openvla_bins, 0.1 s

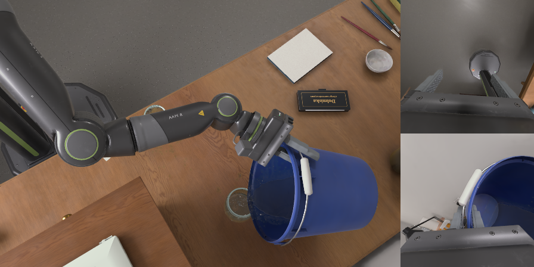R 232 55 793, 88 48 1, -42 76 49, 17. L -513 -762 937, -1 37 93, 53 79 -31, 110. Camera 1053, 1 -37 -93

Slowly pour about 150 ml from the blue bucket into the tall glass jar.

128 128 128 128 128 128 1 128 128 128 128 128 128 255
